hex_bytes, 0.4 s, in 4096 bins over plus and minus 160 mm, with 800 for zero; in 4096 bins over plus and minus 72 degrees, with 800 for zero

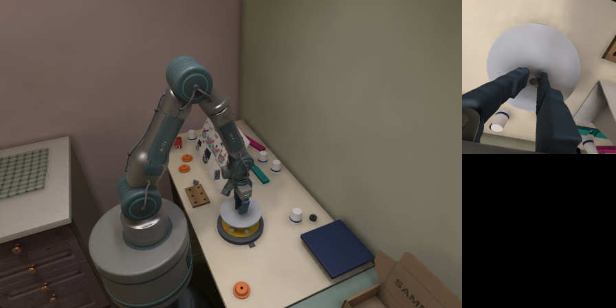R 36 915 835, 0 100 0, -40 0 92, 19. Base. Camera 1022, 0 61 79, 100 0 0

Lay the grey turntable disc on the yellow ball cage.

8058068DB8007F3800FFF800800800
